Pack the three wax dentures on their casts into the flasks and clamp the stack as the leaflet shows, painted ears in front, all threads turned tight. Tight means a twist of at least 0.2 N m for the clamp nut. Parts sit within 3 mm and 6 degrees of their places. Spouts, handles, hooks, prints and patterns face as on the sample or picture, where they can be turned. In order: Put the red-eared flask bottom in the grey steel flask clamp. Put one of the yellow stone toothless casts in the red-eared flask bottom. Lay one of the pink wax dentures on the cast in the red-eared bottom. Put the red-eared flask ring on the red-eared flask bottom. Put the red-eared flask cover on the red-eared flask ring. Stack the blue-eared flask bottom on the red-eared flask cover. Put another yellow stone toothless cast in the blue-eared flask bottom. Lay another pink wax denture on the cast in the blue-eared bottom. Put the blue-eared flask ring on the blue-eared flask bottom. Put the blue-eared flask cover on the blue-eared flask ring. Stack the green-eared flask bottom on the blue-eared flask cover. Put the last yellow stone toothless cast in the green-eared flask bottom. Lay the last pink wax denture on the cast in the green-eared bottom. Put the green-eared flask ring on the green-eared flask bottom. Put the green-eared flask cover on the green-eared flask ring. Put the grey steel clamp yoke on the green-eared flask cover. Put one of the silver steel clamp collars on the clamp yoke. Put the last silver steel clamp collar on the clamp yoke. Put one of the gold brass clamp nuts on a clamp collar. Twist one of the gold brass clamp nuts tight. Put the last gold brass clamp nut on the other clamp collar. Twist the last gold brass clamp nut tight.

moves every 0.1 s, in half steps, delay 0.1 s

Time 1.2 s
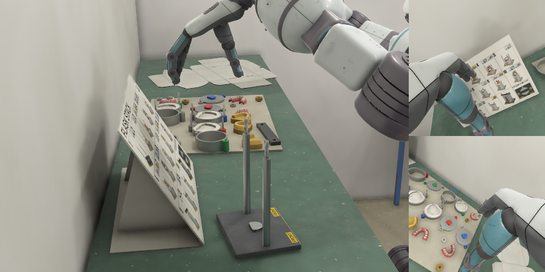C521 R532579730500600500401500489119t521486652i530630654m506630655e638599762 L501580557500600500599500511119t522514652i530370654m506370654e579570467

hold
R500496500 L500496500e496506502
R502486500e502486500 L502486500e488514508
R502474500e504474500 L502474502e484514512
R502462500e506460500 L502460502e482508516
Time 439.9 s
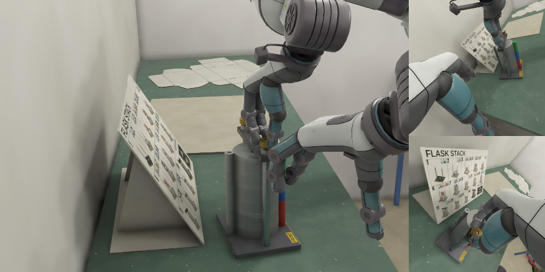C521 R526594490500600499465501594016t521540653i534575654m509577654e543521576 L541590420497597522568519429119t522514652i530370654m506370654e669547378

R500498500500524498500
Rt502514496i499494498m500495498
R500500500500500500500t501510497i499495499m500496498
hold
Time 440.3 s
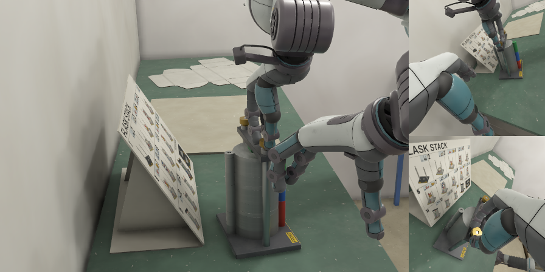C521 R526594490501600499481501598016t521540653i534575654m509577654e544521572 L541590420497597522568519429119t522514652i530370654m506370654e669547378

Rt501506498i499497499m500498499
R500500500500498500500t500501500i500499500m500499500
Rt500499500i500500499m500499500
Rm500501500
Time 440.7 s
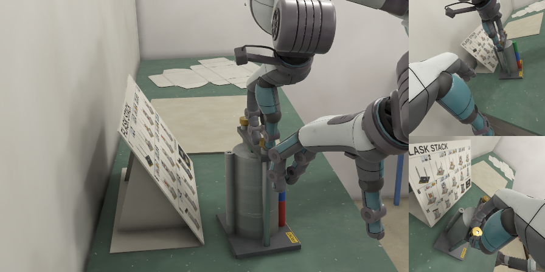C521 R526594490500600499480501598018t521539653i534576655m508578654e544520571 L541590420497597523568519429119t522514652i530370654m506370654e669547378

R502500500500490500500t500499500i500501500
R502500500500472500500i500501500m500502500
R502498500500446500500t500496500i500505500m500505500
R502500500500418500500t500494500i499507500m500507500
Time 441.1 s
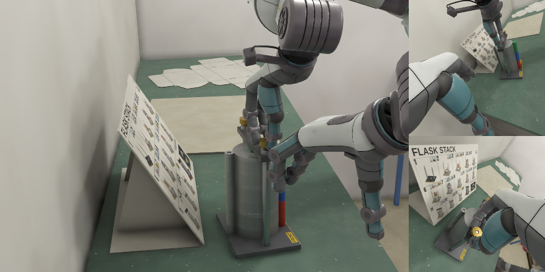C521 R526594490500600500466500594021t521538653i534578654m508580655e544520573 L541590420497597523568519429119t522514652i530370654m506370654e669547378

R502500502500400500500
R502500504500394500500m500501500
R502498504498394500500
R502500504498394500500e483518610
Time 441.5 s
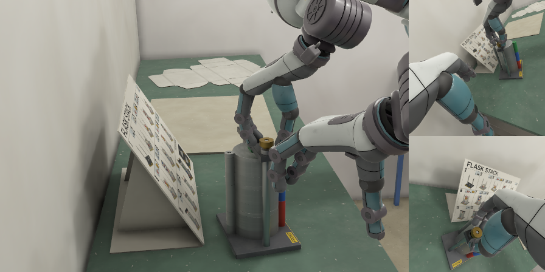C521 R527594490500600501413500549032t521532653i534584654m508585654e543516585 L542590420497597523568519429119t522514652i530370654m506370654e669547378

R502500504498392500500
R500502504498392498500e490532622
R498498504498396498500
R500500504498402498500e496544607
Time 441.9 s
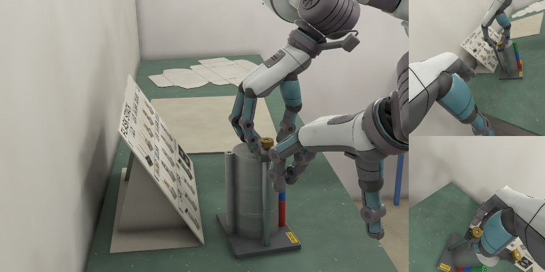C521 R527594490499600502404500473032t521532653i534585654m508585654e540520607 L541590420497597523568519429119t522514652i530370654m506370654e669547378

R498500504496408498500e503534590
R498500502496418498500e513496567
R498502502498426498500e516476543
R498496500498430498500e511486529
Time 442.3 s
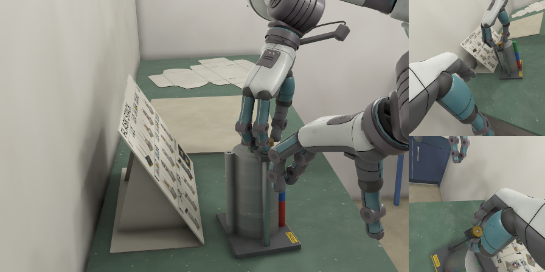C521 R527594491498600502439500421032t521532653i534585654m508585654e541524625 L541590420497597523568519429119t522514652i530370654m506370654e669547378

R496500500498432496500
R494498501498434496500
R494504503498434496500
R496502500500432498500e481576492
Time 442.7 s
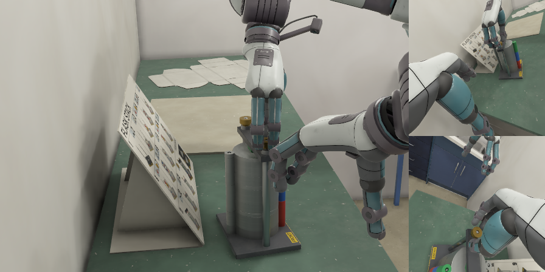C521 R527594491498600501485500401032t521532653i534585654m508585654e541528630 L542590420497597522568519429119t522514652i530370654m506370654e669547378

R498502498500428498500
R500498496500426498500
R498502498502418498500e482564441
R496500498502408498500
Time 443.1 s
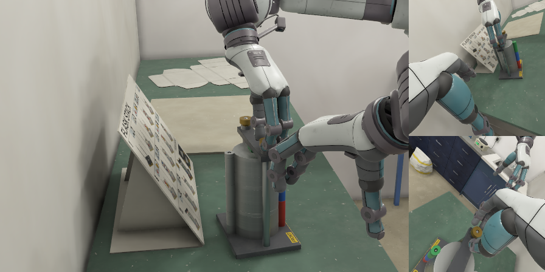C521 R526594492498600499537500407032t521532653i534585654m508585654e537544626 L542590420497597522568519429119t522514652i530370654m506370654e669547378

R496500496502400498500e486540399
R497504494504396498500
R499500494504394500500e496508374
R501500494504394500500e504494377
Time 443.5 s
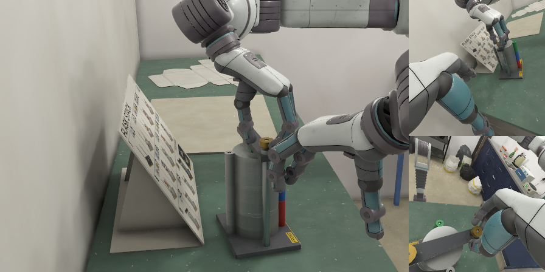C521 R525594491499600498590500456032t521532653i534585654m508585654e534554607 L541590420497597522568518429119t522514652i530370654m506370654e669547378

R502498496504408500500e508472395
R502498496504430500500e510450423
R502500500504458500500e510452457
hold
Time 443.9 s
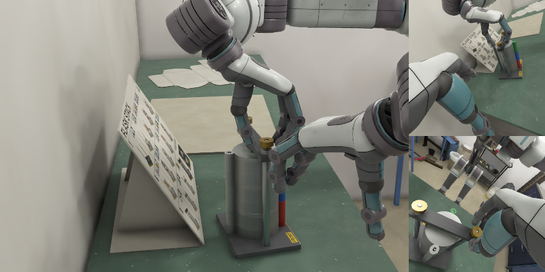C521 R526594490500600498599500514032t521532653i534585654m508585654e535549587 L541590420497597522568519429119t522514652i530370654m506370654e669547378

R498498502502496502500
hold
hold
R502500498500502500500t501504500i500497500m501496500
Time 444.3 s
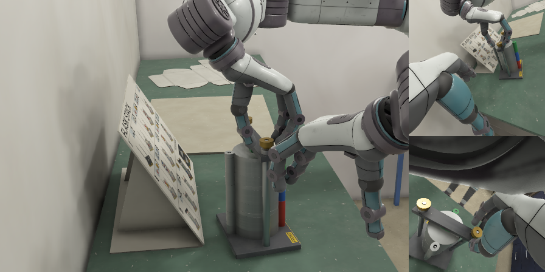C521 R525594491500600499598501518032t521532653i534585654m508585654e536546584 L541590420497597522568519429119t522514652i530370654m506370654e669547378

Ri500496500m501495500
R500500500500502500500t500504500i500496500m500495500
Rt500503500i500496500m500495500
Rt500503500i500496500m500495500
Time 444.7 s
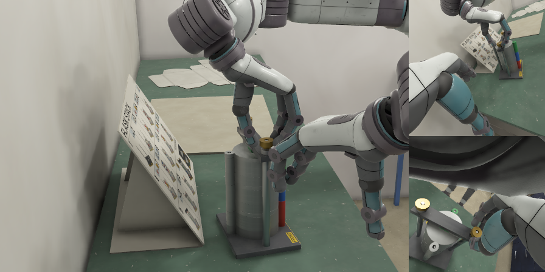C521 R525594490499600499599501517023t521536653i534581654m509580655e536546585 L541590420497597523568519429119t522514652i530370654m506370654e669547378

Rt500503500i500498500m500500499
Rt500503500i500501500m500501499
Rt500501500i500499500m500497499
Rt501506498i499495498m499493498
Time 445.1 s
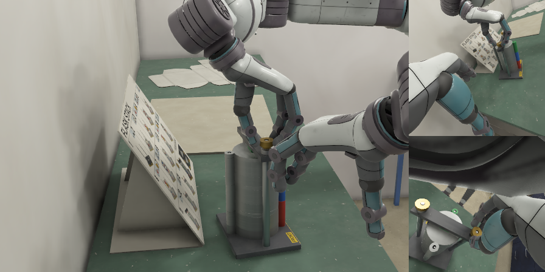C521 R525594490500600499599501517020t522539653i534580655m509580654e536546585 L541590420497597523568519429119t522514652i530370654m506370654e669547378

Rt501512496i499491497m499490497
R500500502500516500500t501515495i499490497m499490496
R500500502500536500500t501514496i499492498m500491497
R498500502500564500500e494500567
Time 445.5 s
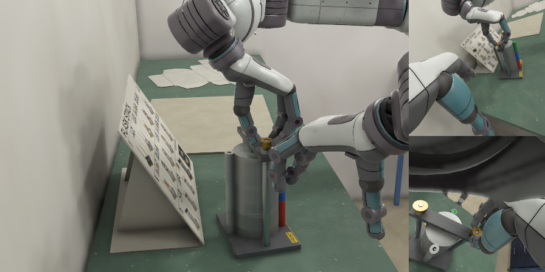C521 R526594491499600499600501509016t522540652i534577654m509577654e535546586 L541590420497597523568519429119t522514652i530370654m506370654e669547378

R498500504498588500500
R500500504498604500500e497488615
R500500504498608498500
R500500504498606500500e511464613
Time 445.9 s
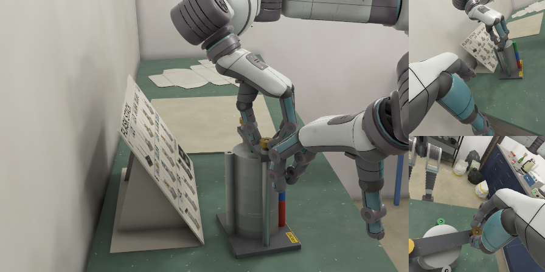C521 R526594491498600501585502447016t522541652i534577654m509577654e534545603 L541590420497597523568519429119t522514652i530370654m506370654e669547378

R500500504496602500500e518446601
R502500504496594500500e524428582
R502500502496582500500
R502500502496576500500e534400537
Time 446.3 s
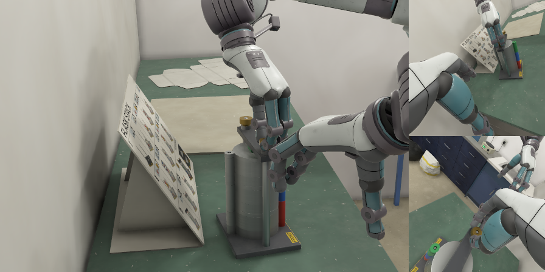C521 R526594491499600501530501405016t522541652i534577654m509577654e538534622 L542590420497597523568519429119t522514652i530370654m506370654e669547378

R502500502496570500500
R502498502498562500500
R502500502500558502500e546384475
R502500500500556502500e554376459
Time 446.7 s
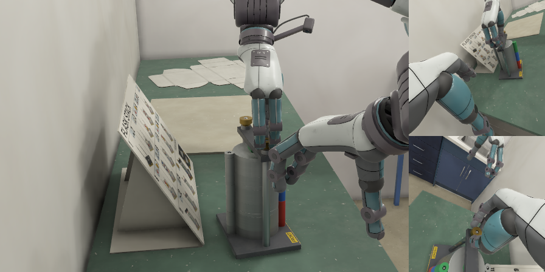C521 R526594491500600500482500402016t522541652i534577654m509577655e545513626 L541590420497597523568519429119t522514652i530370654m506370654e669547378

R502498502500556502500e552392453
R502500502500556502500e531438465
R502500500500556502500e506484479
R502500500500560500500e485522487
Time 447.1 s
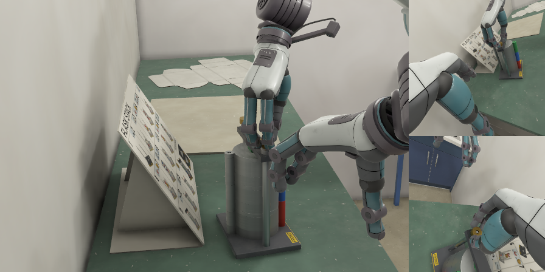C521 R527594491499600500444500417016t521541652i534577654m509577655e554493618 L542590420497597523568519429119t522514652i530370654m506370654e669547378

R502500498500574500500e470546477
R502500498502588502500e479526446
R502498498502598502500
R502500496502604502500e517468384
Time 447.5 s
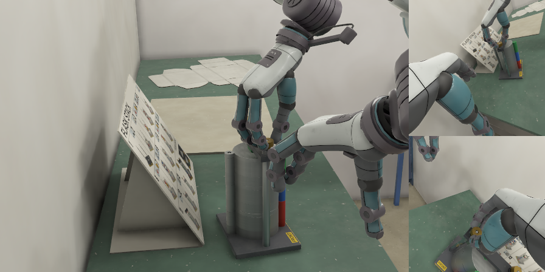C521 R527594491501600500408500460016t522541653i534577654m509577654e549499612 L541590420497597522568518429119t522514652i530370654m506370654e669547378

R502500496502608502500
R500498496504608502500e499516388
R500500496504606502500e467578411
R498500496502604500500e447628431
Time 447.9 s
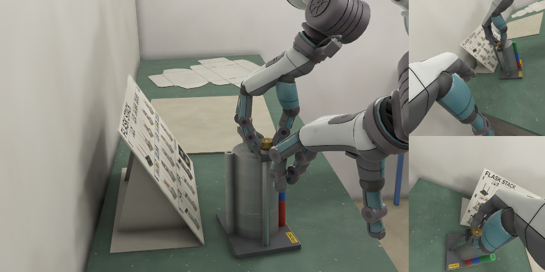C521 R527594490500600499407501536016t522541653i534577654m509577655e551497591 L542590420497597522568519429119t522514652i530370654m506370654e669547378

R498500498502604500500e461614433
R498500498504604500500
R500500498504590500500
R500500498502570500500e502522462
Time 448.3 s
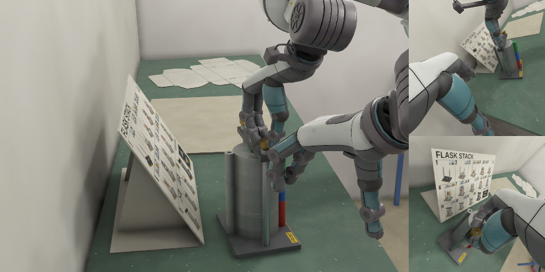C521 R527594490500600499456501590016t521540653i534576654m509576654e543518577 L541590420497597522568518429119t522514652i530370654m506370654e669547378

R498498498502542500500
R500498498502518500500
hold
hold
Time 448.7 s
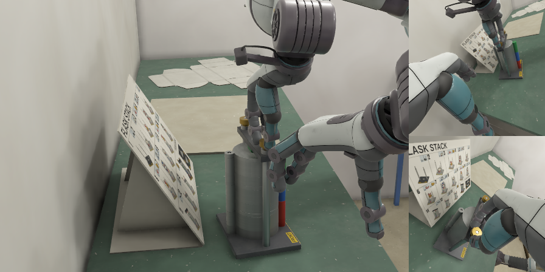C521 R526594490500600499481501598016t521540653i534576654m509577655e544521571 L541590420497597522568519429119t522514652i530370654m506370654e669547378

R500500500500498498500t501510497i499496499m500495498
R500500500500496498500t500502500i500499500m500499500
Rt500499500i500501500m500501500
R500500500500496500500
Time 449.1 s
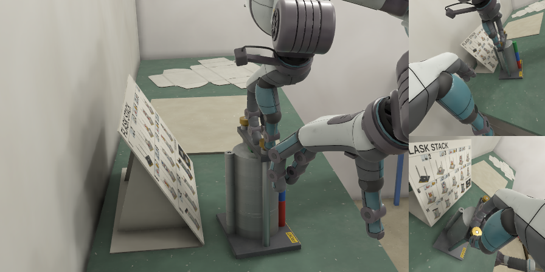C521 R526594490501600499480501598018t522539653i534577654m509577655e544521572 L541590420497597522568519429119t522514652i530370654m506370654e669547378

R500500498500480500500t500499500i500501500m500501500
R500500500500458500500m500501500e502480520
R502500502500428500500t500496500i500504500m500503500
R502500502500406502500t500494500i500506500m500507499
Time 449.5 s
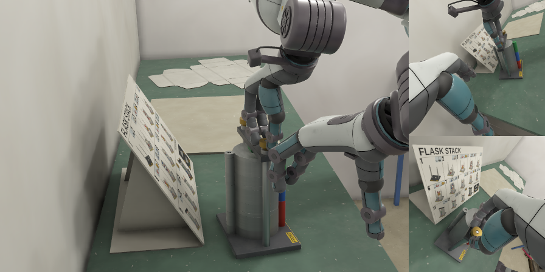C521 R526594490501600500459501591021t521538653i534579654m509579655e544520573 L541590420497597523568519429119t522514652i530370654m506370654e669547378

R504500502498396502500i499505500e488492578
R502498502498394500500m500503500
R502500504500394498500
R501500506500394500500t500499500m500499500
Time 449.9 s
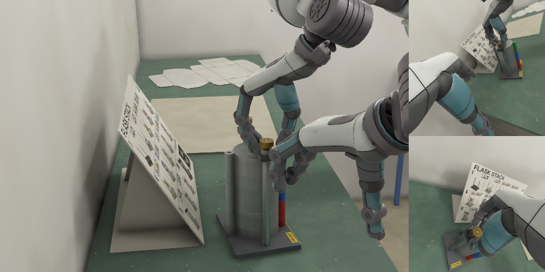C521 R527594490500600501408500538032t521533653i533584654m509586654e542517588 L542590420497597523568519429119t522514652i530370654m506370654e669547378

R502500504498394500500
R500500504496394498500
R498500504496398498500e497540613
R499502506498404498500
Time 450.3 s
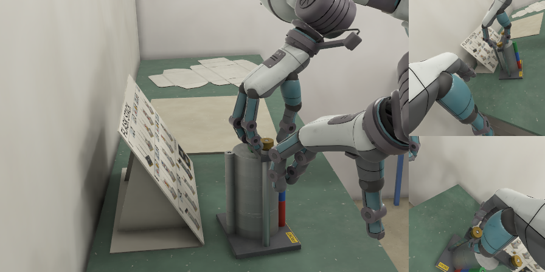C521 R527594490499600502407500462032t521532653i533584654m509585654e540522611 L542590420497597523568519429119t522514652i530370654m506370654e669547378

R498500504498414498500e509510573
R498500502498424496500e515482549
R498498500498430496500e513478535
R496498498496434496500
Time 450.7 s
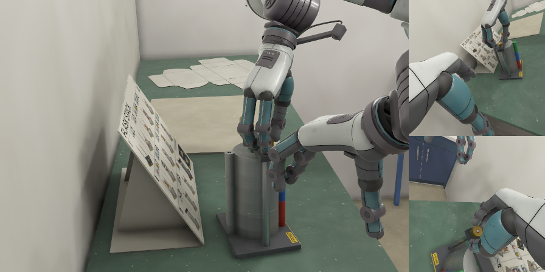C521 R527594491498600502446501416032t521532653i533584654m509585654e541523626 L541590420497597523568519429119t522514652i530370654m506370654e669548378

R496502500498434496500e490550519
R494502503498434498500
R494500501500432498500
R496504500500430496500
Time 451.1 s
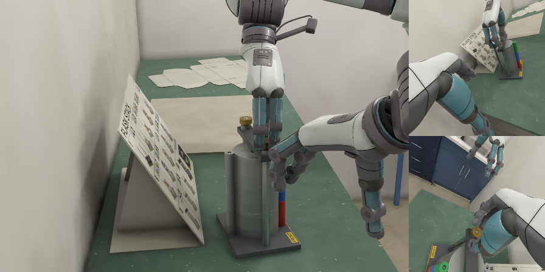C521 R526594492497600500492500400032t521532653i533584654m509585654e540530630 L541590420497597522568519429119t522514652i530370654m506370654e669547378

R498500496500428496500e481574468
R498502498502422498500
R498500498502412498500
R498500496502404498500e485548409
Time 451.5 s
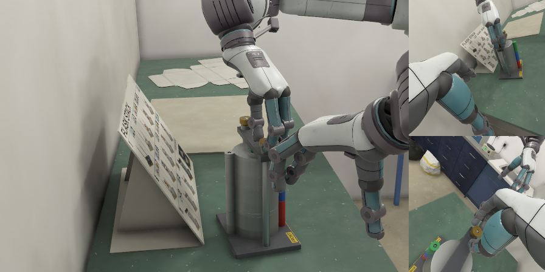C521 R526594492497600499546501411032t521532653i533584654m509585654e536546624 L541590420497597522568519429119t522514652i530370654m506370654e669547378

R498500496504398498500
R500500496504394500500e494512378
R501500494504392500500
R501498494504400500500e507484385
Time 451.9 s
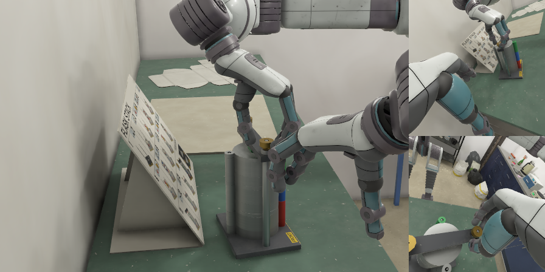C521 R525595491498600498594501466032t521532653i533584654m509585654e534554603 L541590420497597522568518429119t522514652i530370654m506370654e669547378

R502498496504420500500e509456411
R502498498504446500500e510444443
R502500502504474500500
hold
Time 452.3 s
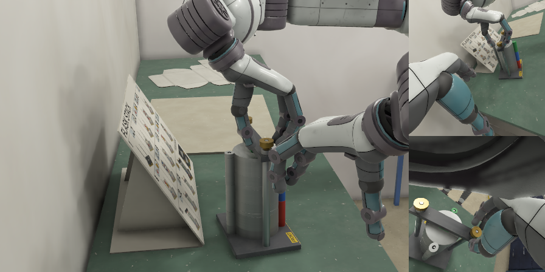C521 R526594490500600498598501517032t521532653i533584654m509585654e535548586 L541590420497597523568519429119t522514652i530370654m506370654e669547378

hold
hold
R500498498502502500500t500502500i500498500m500498500
Rt500504500i500496500m500495500
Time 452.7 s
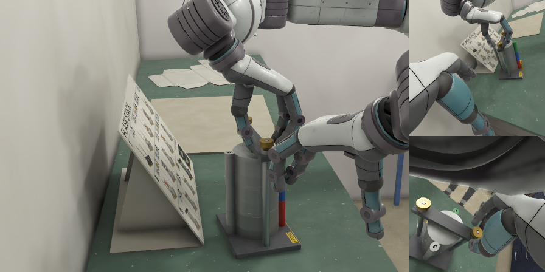C521 R525594491500600499598500518032t521532653i533584654m509585654e536546585 L541590420497597522568519429119t522514652i530370654m506370654e669547378

R500500500500502500500
Rt500503500i500496500m500495500
Rt500503500i500496500m500495500
Rt500503500i500496500m500501500
